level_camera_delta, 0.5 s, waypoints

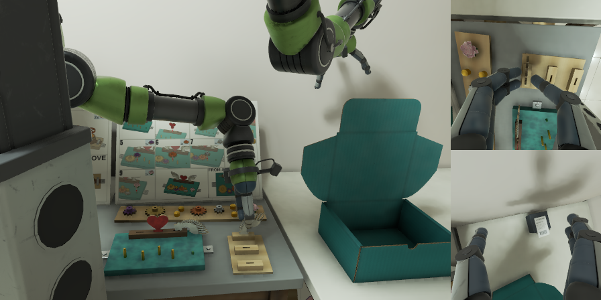R 356 115 1028, 34 81 48, 93 -37 -5, 126, tips 0 -75 146, 12 74 147, -12 74 147. L 62 401 672, 13 99 9, 9 8 -99, 15, tips 0 17 145, 12 -15 146, -12 -15 146. Base. Camera 463, 1 33 94, 100 -3 0

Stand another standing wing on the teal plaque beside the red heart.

R499500500500500500500 L501509501500500500493t500496500i500504500m500504500 B500500500
